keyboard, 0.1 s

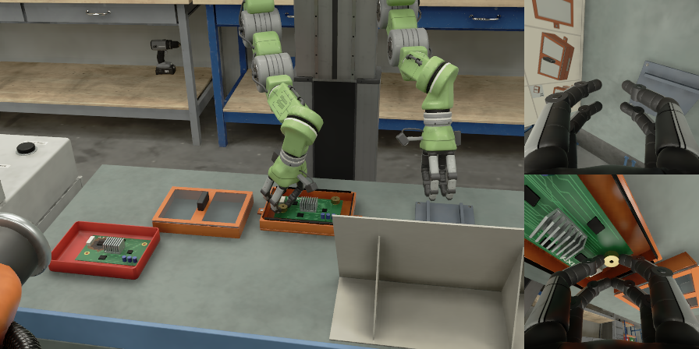R -2 871 1363, -23 94 25, -74 0 -68, 16, tips 18 -16 146, 18 16 147, -18 5 143, -18 -8 143. L 353 777 1225, 0 93 -37, 1 37 93, 27, tips 18 21 146, 18 -21 147, -18 -21 147, -18 21 146. Base. Camera 917, -3 50 86, 100 5 0

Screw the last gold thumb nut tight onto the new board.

R> d3 r1 w1 e11 x15 ring 0 -1 0
